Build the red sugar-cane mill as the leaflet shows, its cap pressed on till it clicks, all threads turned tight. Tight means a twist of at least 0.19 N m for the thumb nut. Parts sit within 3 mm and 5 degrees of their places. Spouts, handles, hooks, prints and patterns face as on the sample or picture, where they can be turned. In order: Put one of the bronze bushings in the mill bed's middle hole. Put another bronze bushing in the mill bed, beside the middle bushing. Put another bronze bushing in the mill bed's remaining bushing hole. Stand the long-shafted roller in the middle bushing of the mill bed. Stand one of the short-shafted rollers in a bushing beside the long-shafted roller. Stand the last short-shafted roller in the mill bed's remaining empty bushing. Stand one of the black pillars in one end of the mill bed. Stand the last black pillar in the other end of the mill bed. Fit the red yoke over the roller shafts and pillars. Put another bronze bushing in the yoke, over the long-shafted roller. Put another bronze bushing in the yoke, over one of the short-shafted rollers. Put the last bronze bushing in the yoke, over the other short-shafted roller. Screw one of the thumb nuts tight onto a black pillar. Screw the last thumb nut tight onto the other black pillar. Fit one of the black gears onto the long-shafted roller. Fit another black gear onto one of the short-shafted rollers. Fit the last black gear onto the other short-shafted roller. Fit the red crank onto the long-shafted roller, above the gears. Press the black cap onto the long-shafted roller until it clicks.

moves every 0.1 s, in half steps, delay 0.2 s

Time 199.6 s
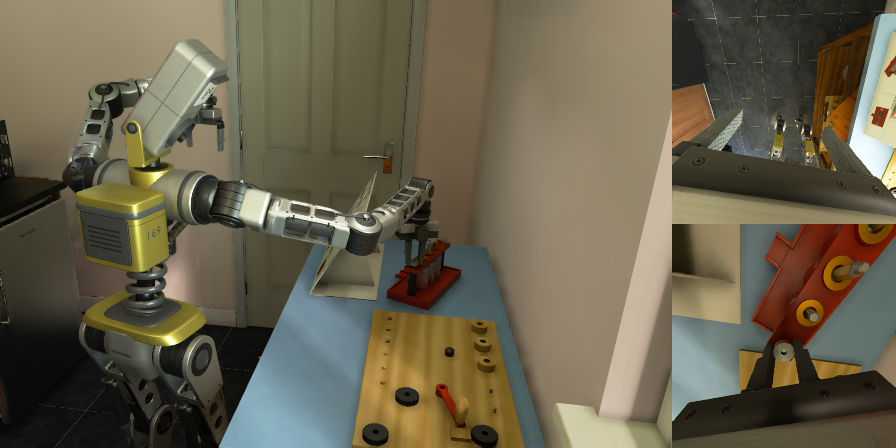C520 R559659607500600500600500504026e518615549 L395601691500600500592500462110e335559654

R500500498500608500500
R500502498500608500500
R500502498500610498500
R500502498500610500500
R500502498500610500500
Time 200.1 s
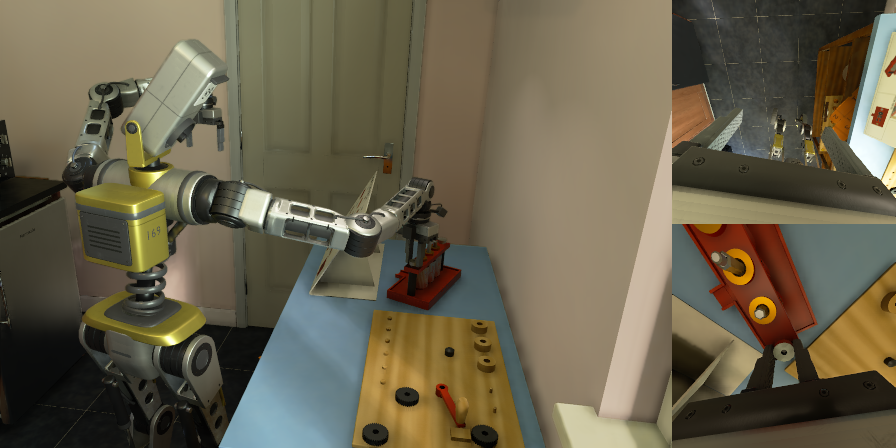C520 R559659607500600500555500416026e518616549 L395601691500600500592500462110e335559654

R500502498498610500500
R498502498500608500500
R498502498500608500500
R500502498500610500500
R500502500500610500500e497514510
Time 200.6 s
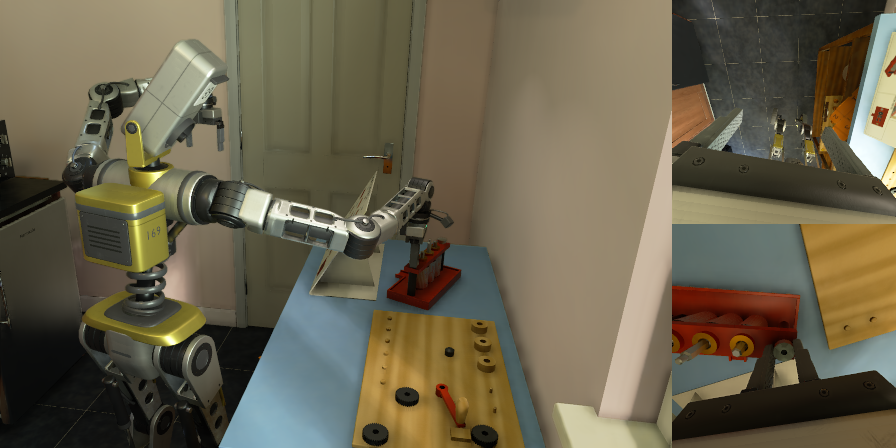C520 R559659607501600500456500410026e517618550 L395601691500600500592500462110e335559654

R500502500500610500500
R500502500500610500500
R500502500500610500500
R500502500500602500500
R500502500500562500500
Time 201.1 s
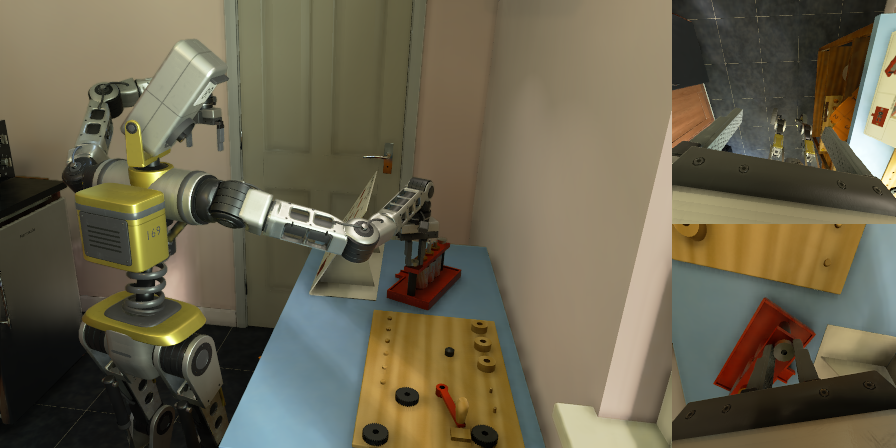C520 R559660607500600500400500493026e516620551 L395601691500600500592500462110e335559654

R500500500500522500500
hold
hold
R500500500500452500510
R500500500500406500508
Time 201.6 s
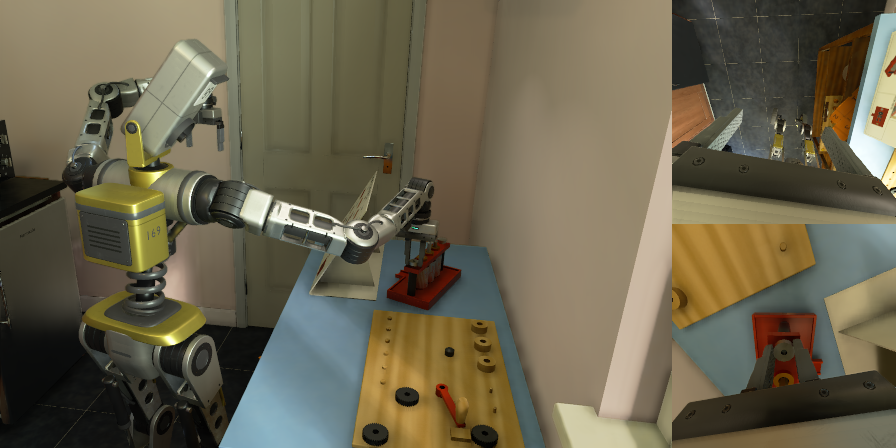C520 R559660607500600500405500531026e516621552 L395601691500600500592500462110e335559654

R500500500500392500500
R500500500500392500500
R500500500500390500500
R500500500500390500500
R500500500500390502500
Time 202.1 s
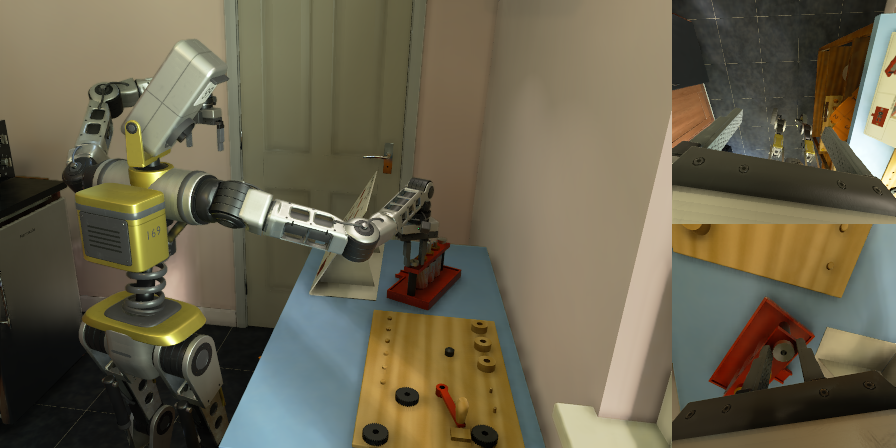C520 R559660607500600500415500448034e517618550 L395601691500600500592500462110e335559654

R500500500500390500500
R500500500500390500500
R500500500500390500500
R500500500500390500500
R500500500500390500500
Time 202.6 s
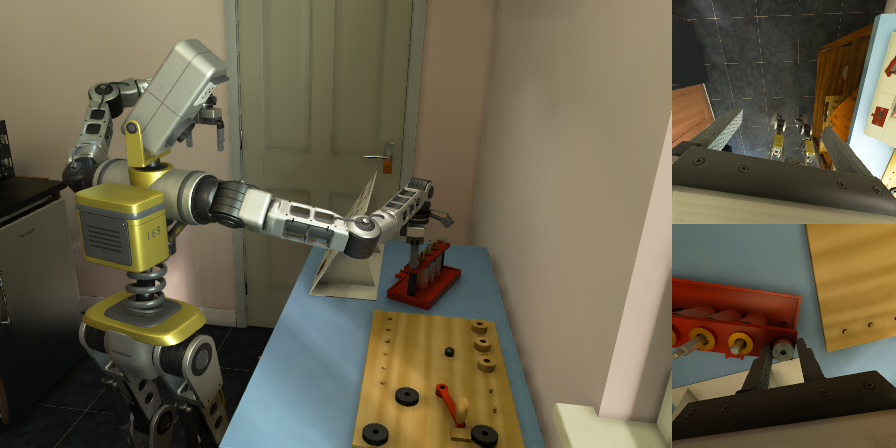C520 R559660607500600500502500400034e518616549 L395600691500600500592500462110e335559654

R500500500500390500500
R500500500500390500500
R500500500500390500500
R500500500500390500500
R500500500498390500500
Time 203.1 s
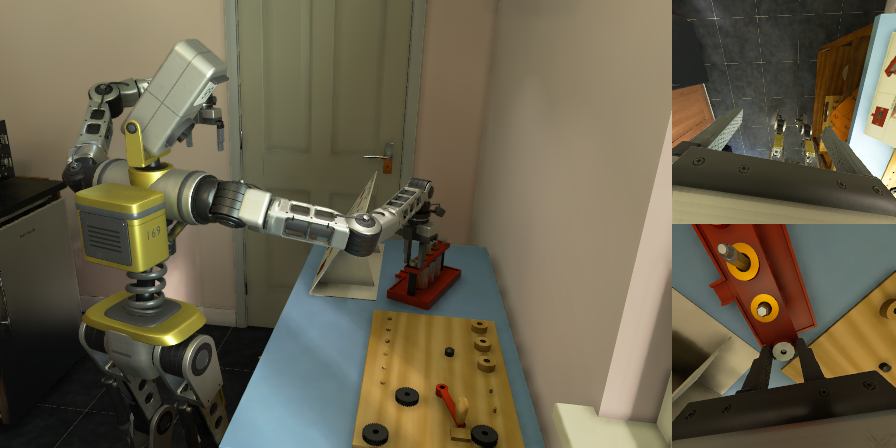C520 R559660607500600500587500451034e518615548 L395601691500600500592500462110e335559654

R500500500498390500500
R500500500500390502500
R500500500500390502500
R500500500500390500500
R500500500500390500500
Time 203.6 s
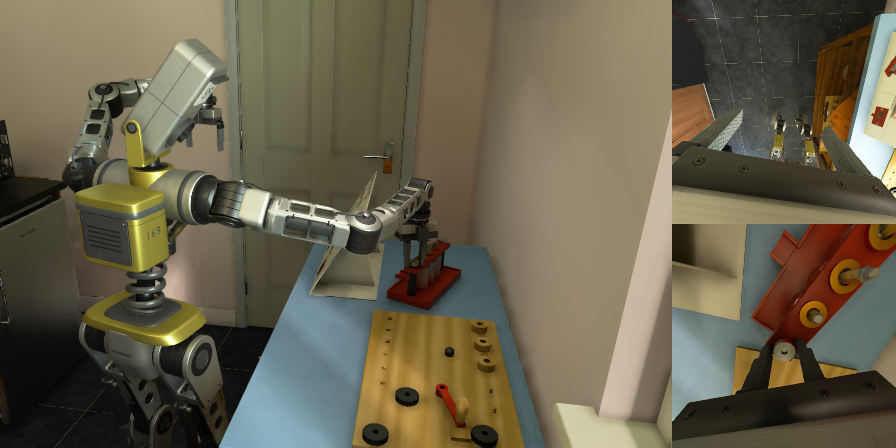C520 R559660607500600500586500551034e518613548 L395601691500600500592500462110e335559654

R500500500500390500500
R500500500500390500500
R500500500500390500500
R500498500498390500500
R500500500498390500500
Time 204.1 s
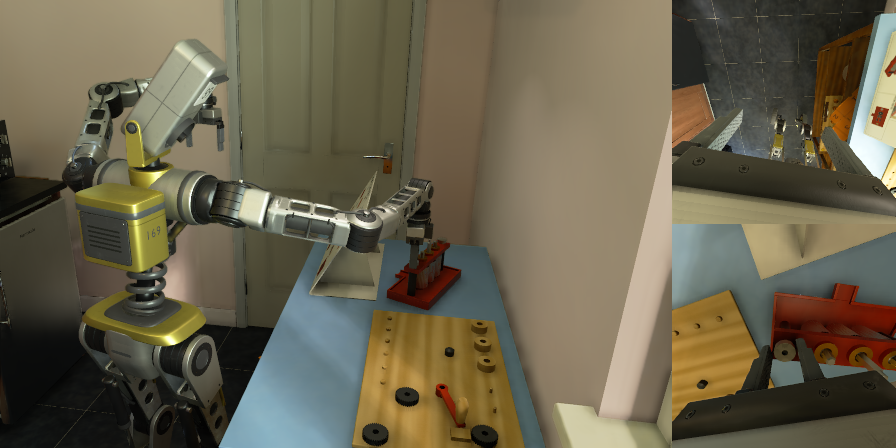C520 R559660607501600500500500600034e518612548 L395601691500600500592500462110e335559654

R500500500500398502500
R502500500500436502500
hold
hold
hold
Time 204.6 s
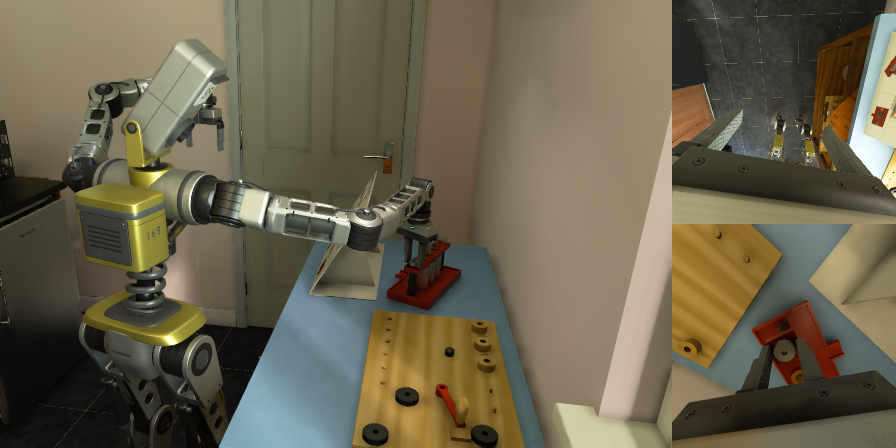C520 R559660607500600500428500569034e518612548 L395600691500600500592500462110e335559654

R498500500500546498485
R498500500500592498500
R500500500500608500500
R500500500500610500500
R500500500500610500500
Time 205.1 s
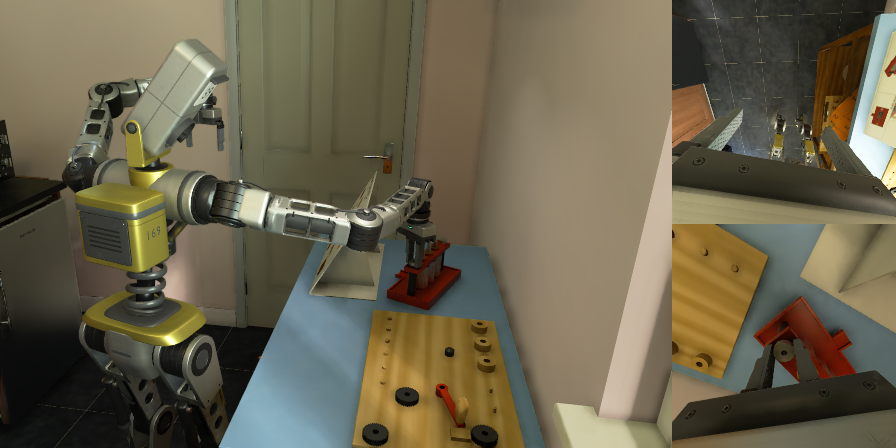C520 R559660607500600500464500593027e518612548 L395601691500600500592500462110e335559654

R500500500500606500500
R502500498500580500500
R500500498500552500500
R500500498500540498500
R500500498500536498500e498508498
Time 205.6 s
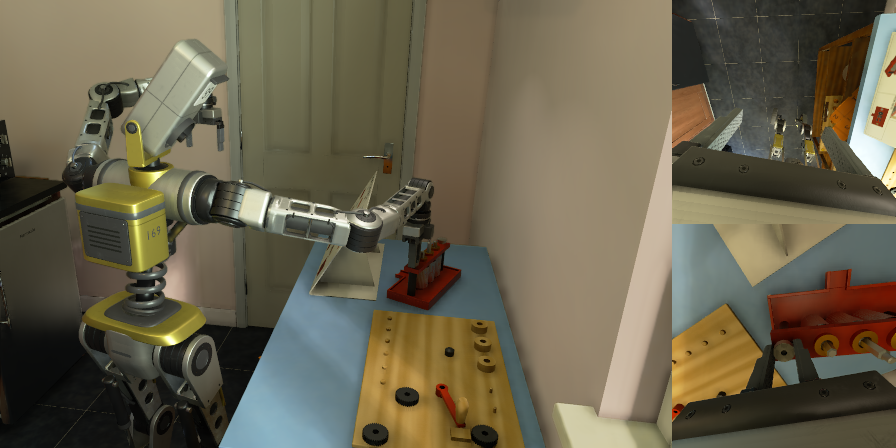C520 R559660607500600500550500587027e518613549 L395601691500600500592500462110e335559654

R500500498500536500500
R500500498500542500500
R500500498500566500500
R500500498500594498500
R500500498500608498500
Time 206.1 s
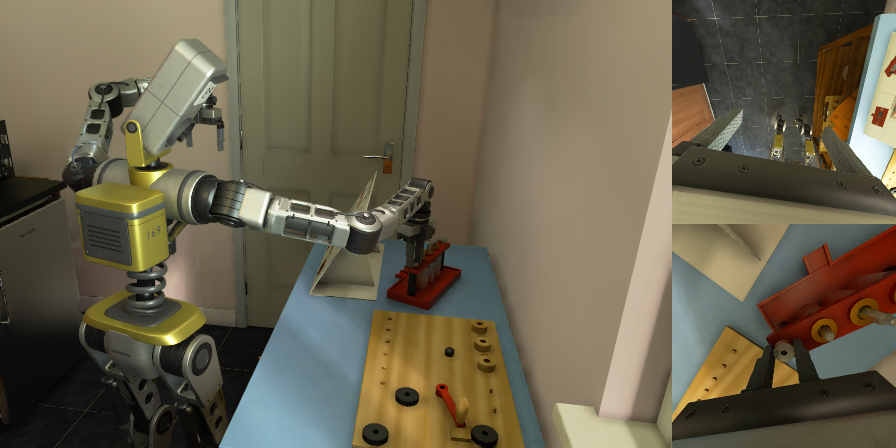C520 R559660607500600500579500561027e518614549 L395601691500600500592500462110e335559654

R500500498500604498500
R500500498500578498500
R500500498500552498500
R500500498500540498500
R500500498500536500500
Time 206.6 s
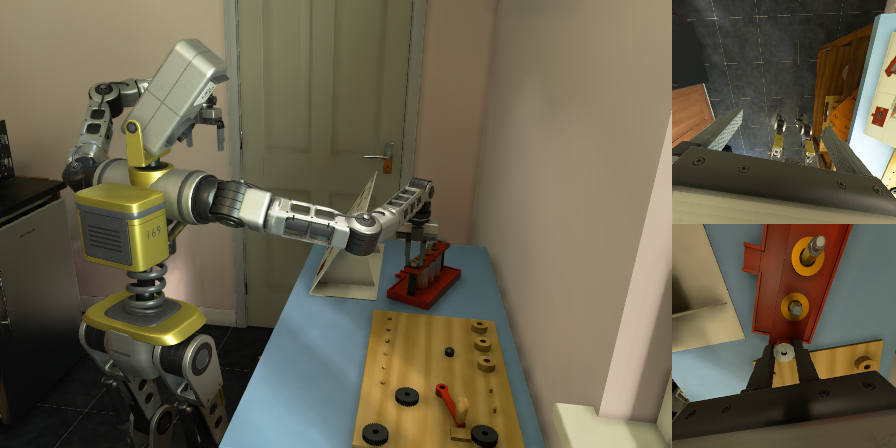C520 R559660607500600500598500480027e518615549 L395601691500600500592500462110e335559654

R500500498500536500500
R500500498500542500500
R500500498500566500500
R500500498500594500500
R500500498500608500500
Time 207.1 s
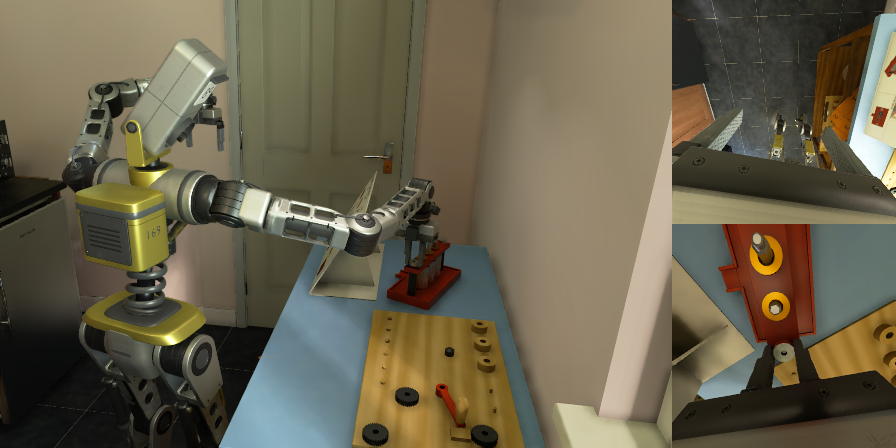C520 R559660607500600500583500444027e518615549 L395601691500600500592500462110e335559654

R498500498500610498500
R498500498500610500500
R498500498500604500500
R498500498500578500500
R498500498500552500500
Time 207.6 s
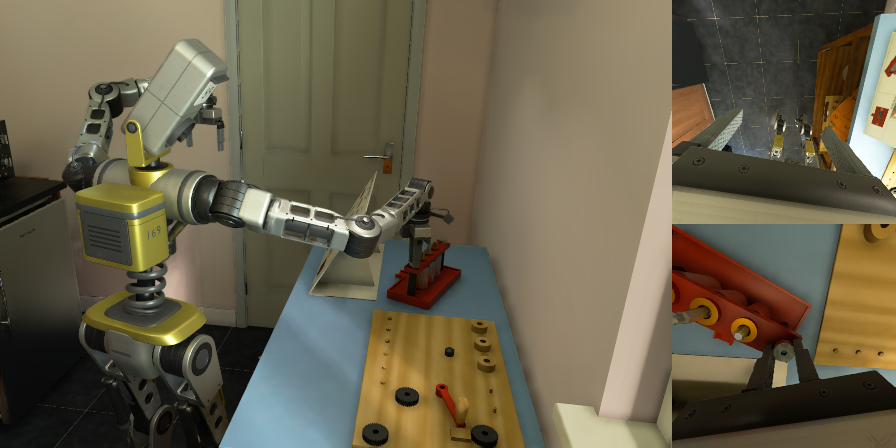C520 R559660607500600500497500400027e517617549 L395601691500600500592500462110e335559654

R498500498500540500500
R498500500500536500500
R498500500500536500500
R498500500500540500500
R498500500500566500500e496512504
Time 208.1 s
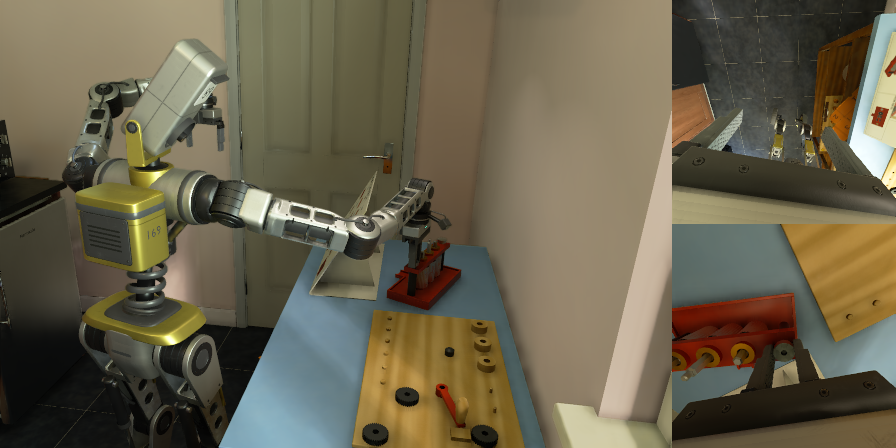C520 R559660607501600500451500413027e517617550 L395601691500600500592500462110e335559654

R498500500500590500500
R498500500500576500500
R500500500500550500500
R500500500500538500500
R500500500500536500500
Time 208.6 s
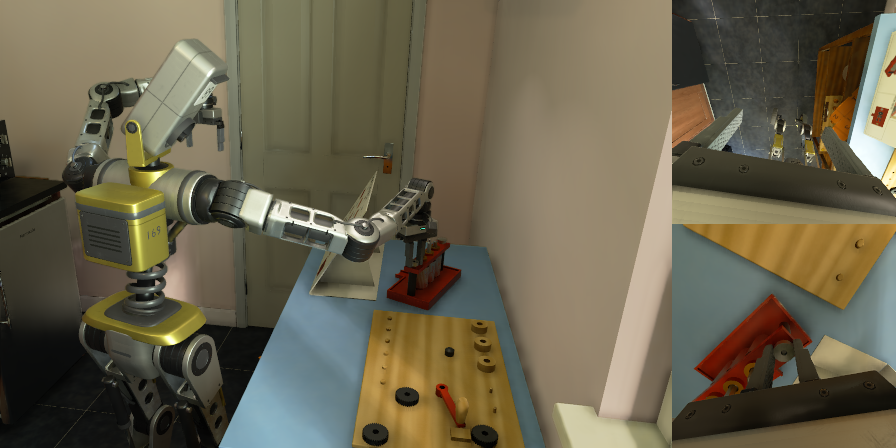C520 R559660607500600500410500457027e517619551 L395601691500600500592500462110e335559654

R500500500500536500500
R500500500500542500500
R500500500500568500500
R500500500500586500500
R500500500500560498500
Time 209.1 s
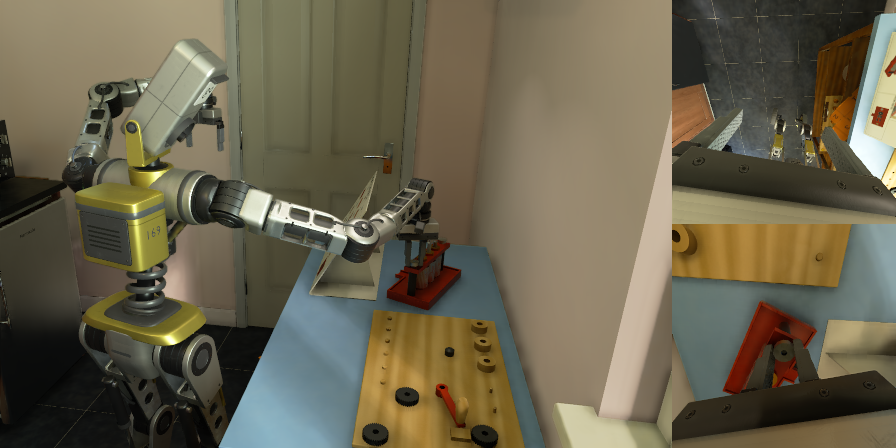C520 R559660607500600500400500496027e516620551 L395601691500600500592500462110e335559654

R500500500500522498500
hold
hold
R500500500500454500510
R500500500500408500508
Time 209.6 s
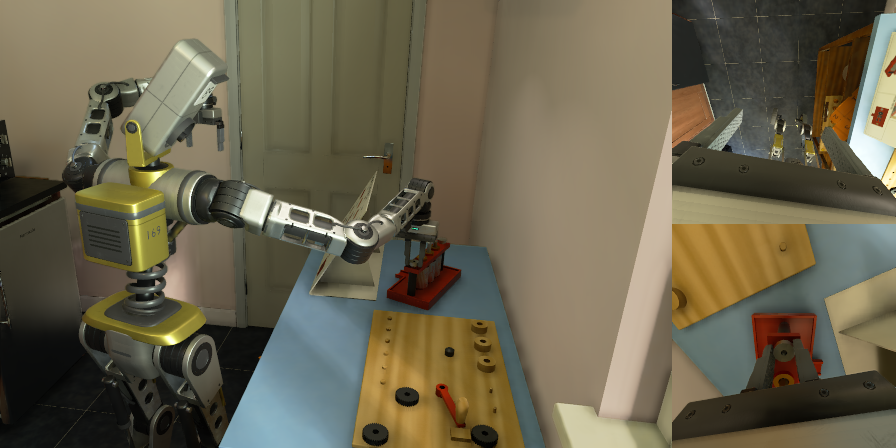C520 R559660607500600500405500531027e516621552 L395601691500600500592500462110e335559654

R500500500500392500500
R500500500500390500500
R500500500500390500500
R500500500500390500500
R500500500500390500500
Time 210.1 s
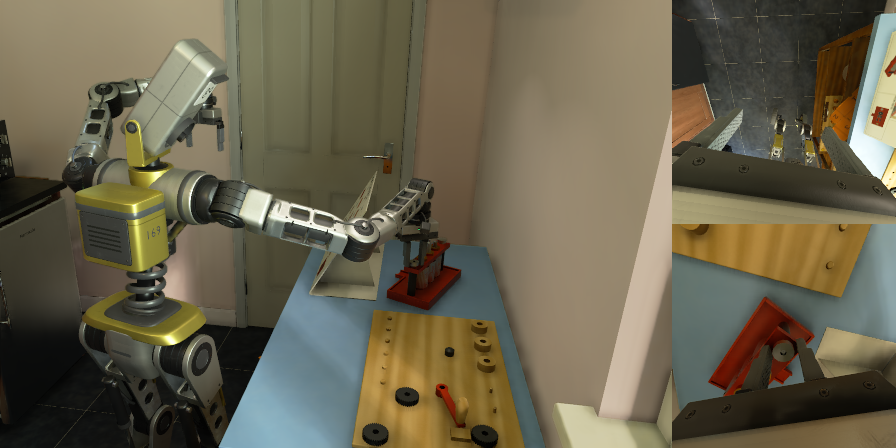C520 R559660607500600500414500448035e517618550 L395601691500600500592500462110e335559654

R500500500500390500500
R500500500500390500500
R502500500500390500500
R500500500500390502500
R500500500500390502500
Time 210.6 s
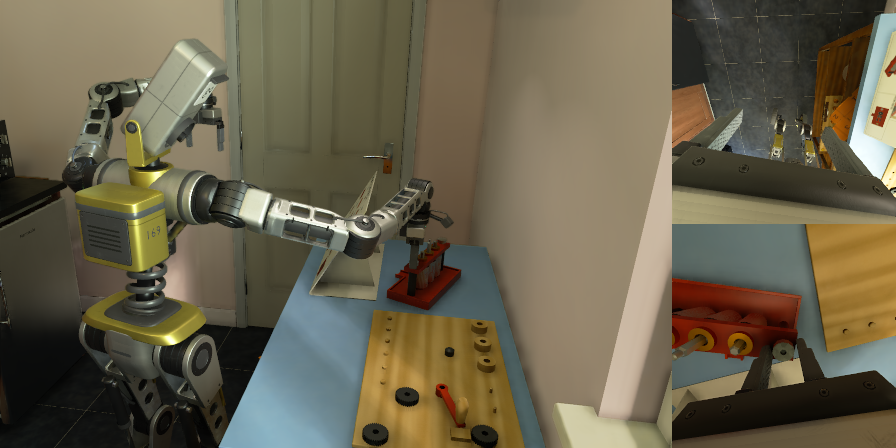C520 R559660607501600500501500400035e517616549 L395601691500600500592500462110e335559654

R500500500500390500500
R500500500500390500500
R500500500500390500500
R500498500500390500500
R500500500500390500500
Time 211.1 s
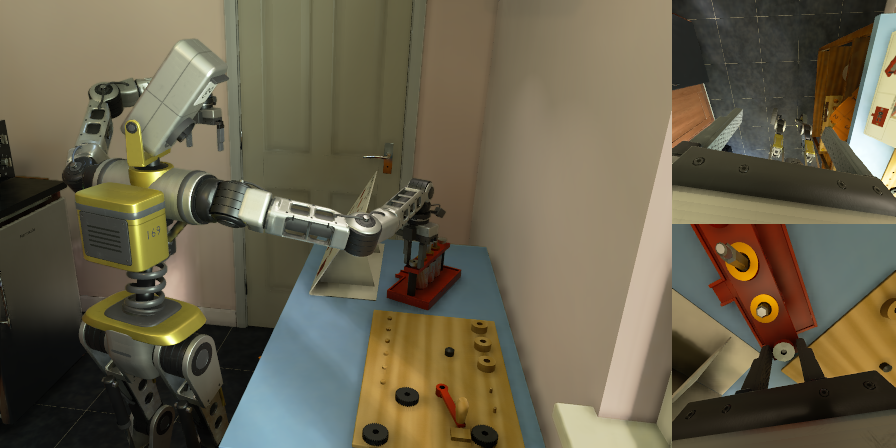C520 R559660607500600500587500451035e518615549 L395601691500600500592500462110e335559654

R500500500500390500500
R500500500500390502500
R500500500500390502500
R500500500500390500500
R500500500500390500500
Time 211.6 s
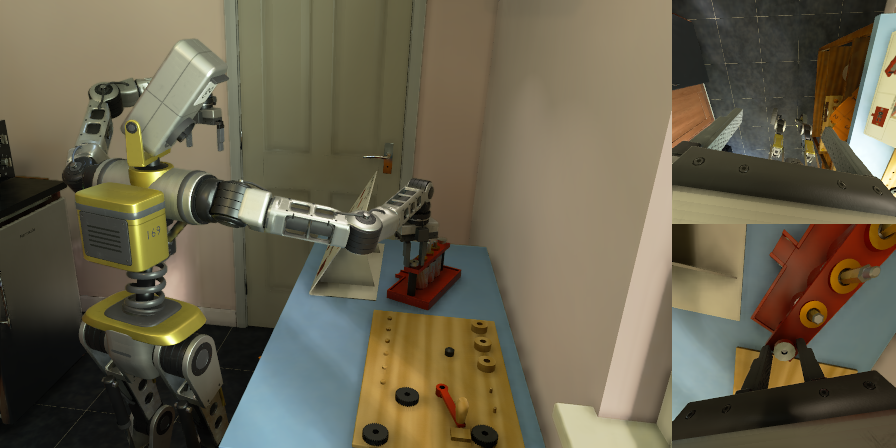C520 R559660607500600500586500550035e518613548 L395601691500600500592500462110e335559654

R500500500500390500500
R500500500500390500500
R500500500500390500500
R500500500498390500500
R500500500498390500500
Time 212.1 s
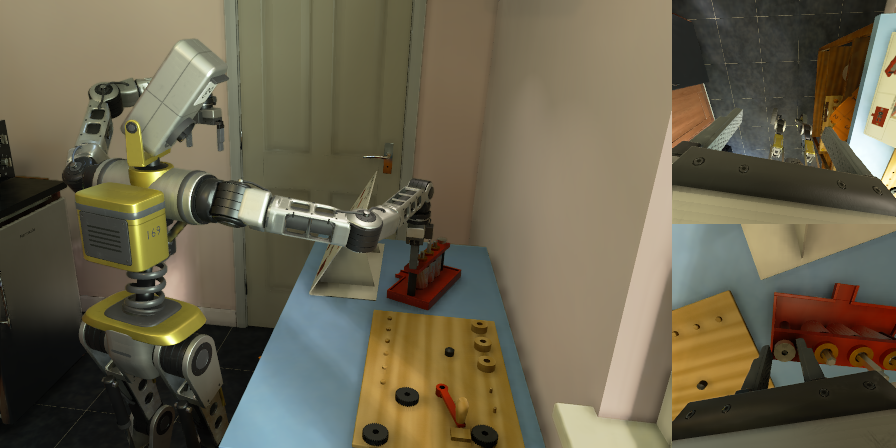C520 R559660607500600500500500600035e518612548 L395601691500600500592500462110e335559654

R500500500500398500500
R502500500500436500500
R500500500
hold
hold
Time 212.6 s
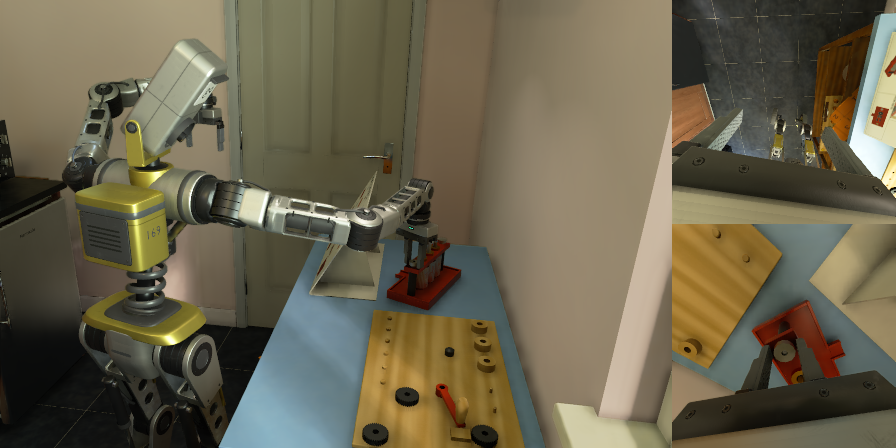C520 R559660607501600500428501569035e518612548 L395600691500600500592500462110e335559654

R500500500500546500485
R500500500500592500500
R500500500500610500500
R500500500500610500500
R502500500500610500500
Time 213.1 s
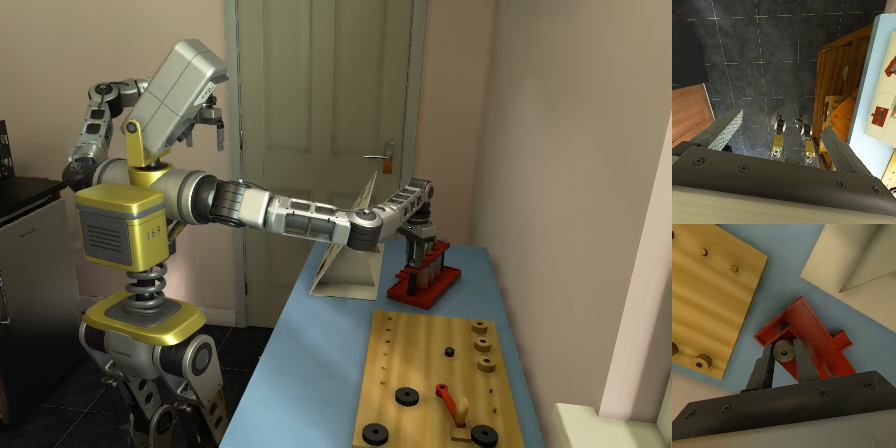C520 R559660607500600500465501594027e518612548 L395601691500600500592500462110e335559654

R502500500500610500500e496512500
R502500498500610498500
R502500498500610498500
R500500498500610498500
R500500498500612498500
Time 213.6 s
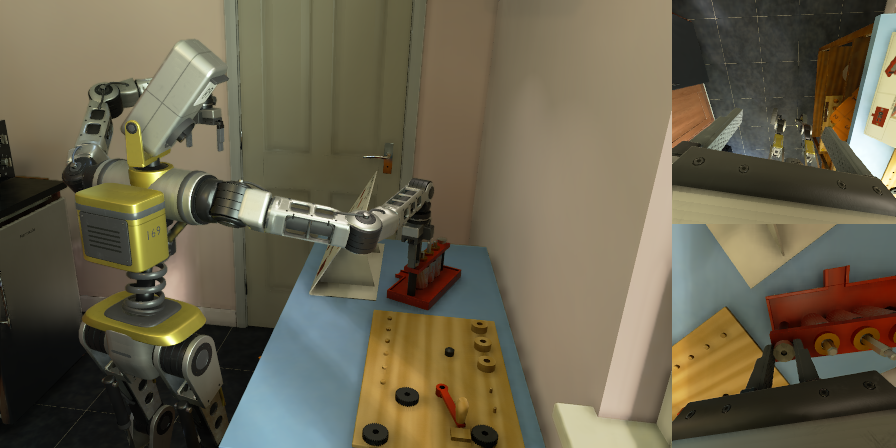C520 R559660607500600500563500578027e518614549 L395601691500600500592500462110e335559654

R500500498500612498500
R500500498500610498500
R500498498500610498500
R500498498500610498500
R500498498500610498500
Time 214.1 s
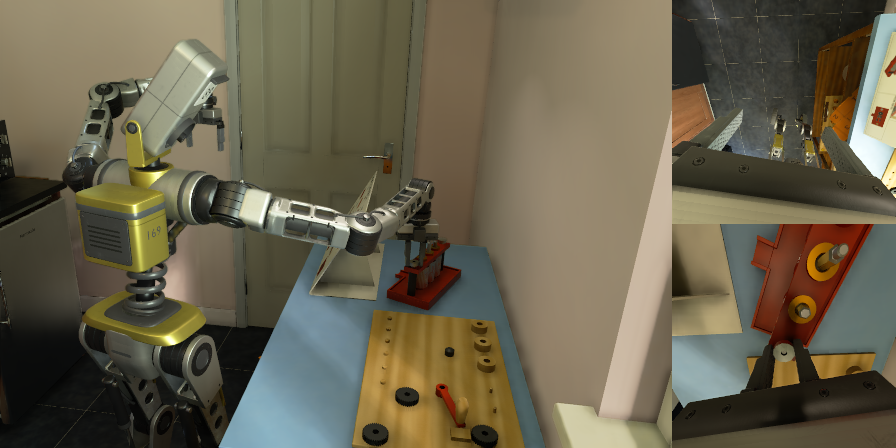C520 R559660607499600500599501484027e518615549 L395601691500600500592500462110e335559654

R500498498498610498500
R500498498498610498500
R498498498498610498500
R498498498498610498500
R498498498498610498500
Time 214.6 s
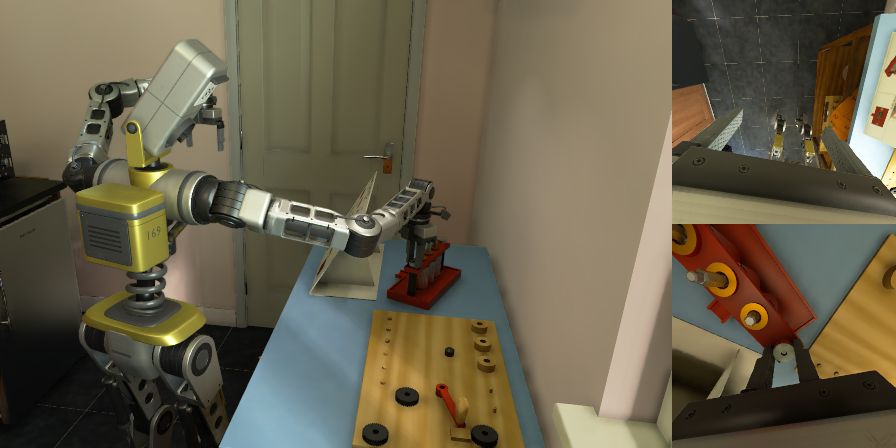C520 R559660607500600500536500407027e517616549 L395601691500600500592500462110e335559654

R498498498500610500500
R498498498500610500500
R498498500500610500500e497512506
R498498500500606500500
R498498500500586500500
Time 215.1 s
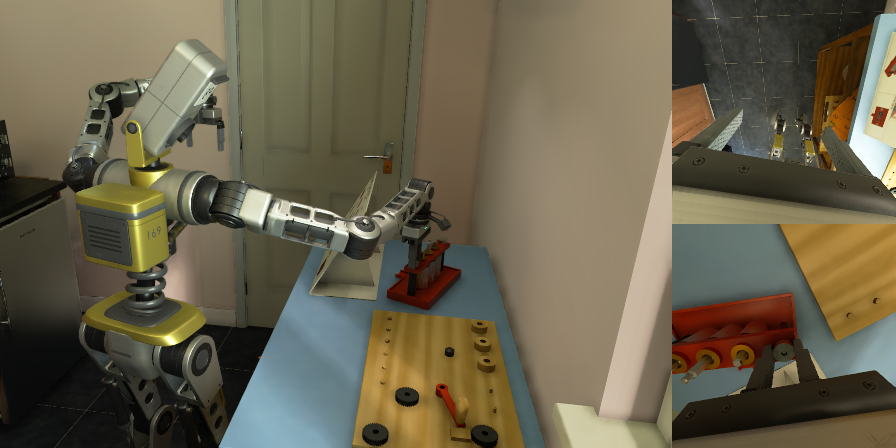C520 R559660607500600500438500422027e517618550 L395601691500600500592500462110e335559654

R498498500500566500500
R500498500500556500500
R500498500500554500500
R500498500500554500500
R500498500500554500500
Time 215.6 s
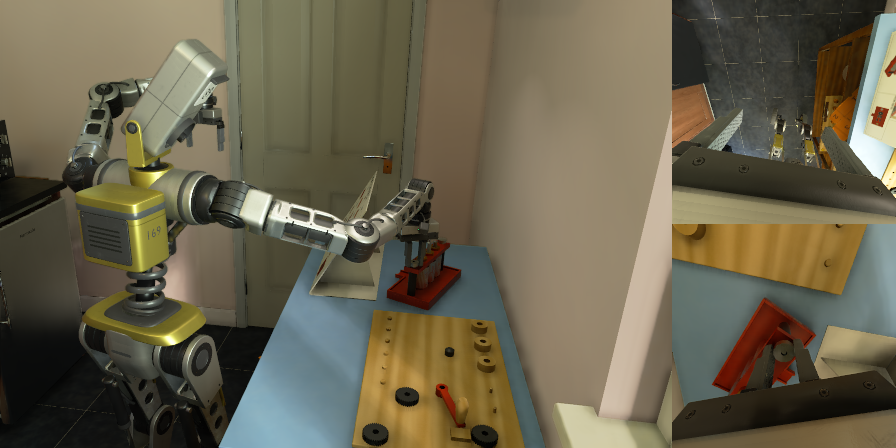C520 R559660607500600500402500481027e517620551 L395601691500600500592500462110e335559654

R500498500500552500500
R500498500500548500500
R500498500500532500500
hold
hold
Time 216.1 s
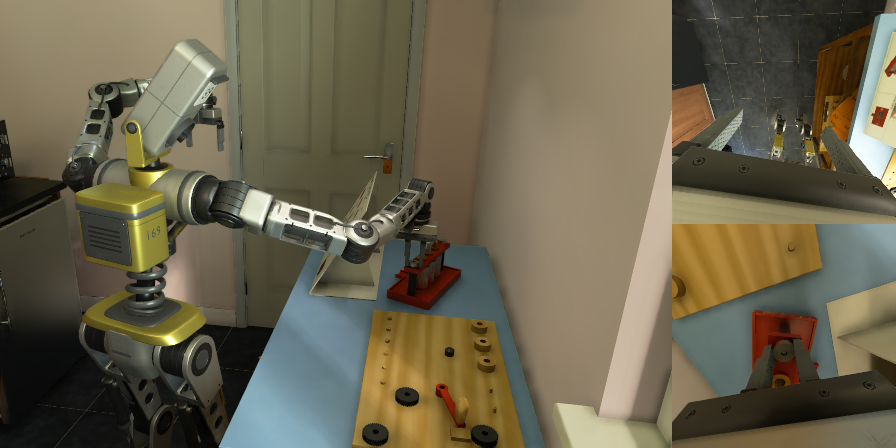C520 R559660607500600500404500528027e516621551 L395601691500600500592500462110e335559654

hold
hold
R500496500
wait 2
R500496500500454500510
R500496500500408500508
R498496500500390500500
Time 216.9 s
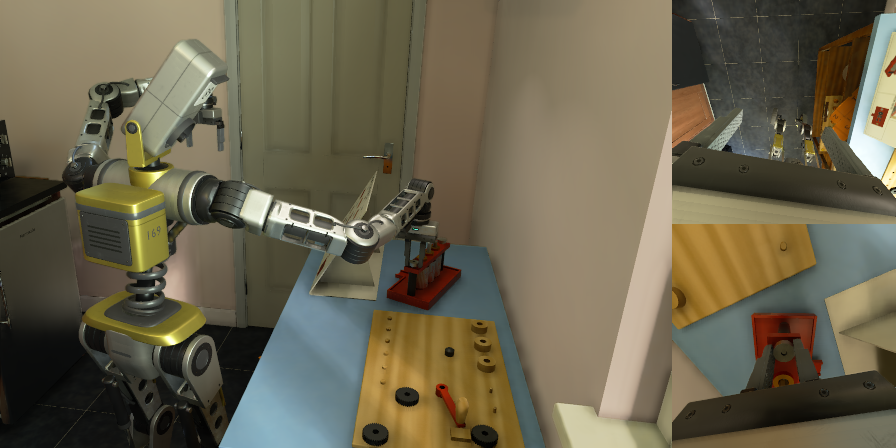C520 R559660607500600500401500517036e516620551 L395601691500600500592500462110e335559654

R498500500500390500500
R500502500500390500500
R500502500498390500500
R500500500498390500500
R500500500500390502500
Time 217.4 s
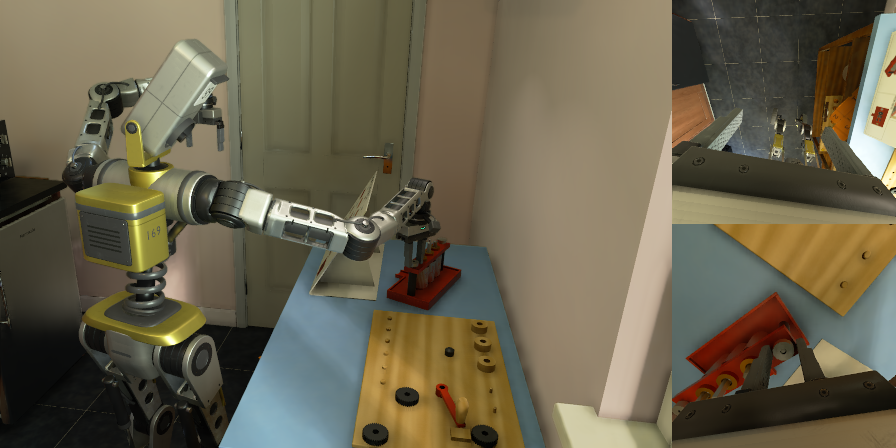C520 R559660607500600500435500424035e517618550 L395601691500600500592500462110e335559654

R500500500500390502500
R500500500500390500500
R500500500500390500500
R500500500500396500500
R500500500500436500500
